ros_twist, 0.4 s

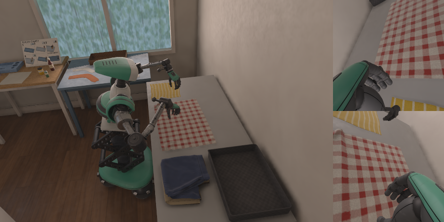R 429 -162 121, -3 -2 -100, 60 80 -3, 42, tips 15 18 124, 21 75 125, 4 75 125, -13 76 121, -28 78 110. L 504 228 115, -4 4 -100, -60 80 5, 42, tips 15 -18 124, 21 -75 125, 4 -75 125, -13 -76 122, -28 -78 110. Base. Camera 294 -1426 1173, 6 78 -62, 99 -13 -6

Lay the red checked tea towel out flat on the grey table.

right_twist: {linear: {x: -0.051, y: 0.184, z: 0.001}, angular: {x: 0.05, y: -0.05, z: 0.38}}
right_gripper: {position: 0.042}
right_thumb: {thumb_x: 0.000, thumb_y: 0.000, thumb_z: 0.000}
right_index: {index_x: 0.000, index_y: 0.000, index_z: 0.000}
right_middle: {middle_x: 0.000, middle_y: 0.000, middle_z: 0.000}
right_ring: {ring_x: 0.000, ring_y: 0.000, ring_z: 0.000}
right_little: {little_x: 0.000, little_y: 0.000, little_z: 0.000}
left_twist: {linear: {x: 0.123, y: -0.045, z: -0.002}, angular: {x: -0.05, y: -0.05, z: -0.36}}
left_gripper: {position: 0.042}
left_thumb: {thumb_x: 0.000, thumb_y: 0.000, thumb_z: 0.000}
left_index: {index_x: 0.000, index_y: 0.000, index_z: 0.000}
left_middle: {middle_x: 0.000, middle_y: 0.000, middle_z: 0.000}
left_ring: {ring_x: 0.000, ring_y: 0.000, ring_z: 0.000}
left_little: {little_x: 0.000, little_y: 0.000, little_z: 0.000}
cmd_vel: {linear: {x: 0.000, y: 0.000}, angular: {z: 0.000}}
